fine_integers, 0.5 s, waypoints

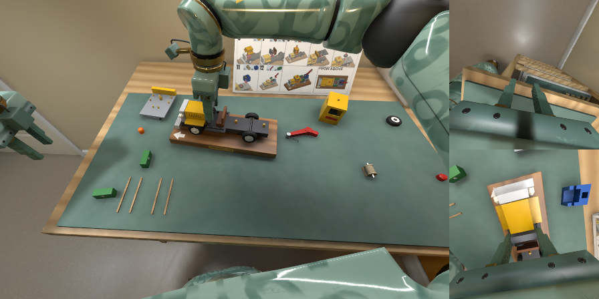R 529 -41 104, 0 1 -100, 94 -35 0, 47. L 489 375 83, 0 1 -100, 99 -12 0, 34. Base. Head -10 55. Camera 165 -12 435, 57 -10 -82, -17 -98 0
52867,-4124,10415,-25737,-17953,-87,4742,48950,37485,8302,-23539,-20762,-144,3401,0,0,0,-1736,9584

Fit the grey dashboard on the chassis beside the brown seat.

52841,-4105,9224,-25739,-17946,-100,3731,48941,37451,8324,-23539,-20760,-149,3400,-1,1,0,-1736,9584
